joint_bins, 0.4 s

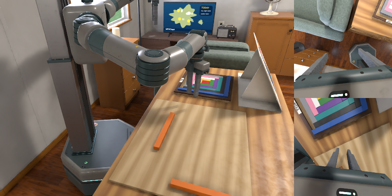R joints 80 57 -82 114 -95 92 24, 544 -318 85, 0 0 -100, 53 -85 0, 33. L joints 108 68 -79 125 112 -108 62, 433 360 293, 0 0 -100, 0 -100 0, 128. Torso joints 580. Base. Camera 276 -1203 595, 5 86 -51, 100 -7 -3

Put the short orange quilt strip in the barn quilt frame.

131 165 124 117 133 121 117 66 129 128 128 127 129 127 128 255 126 128 128 128
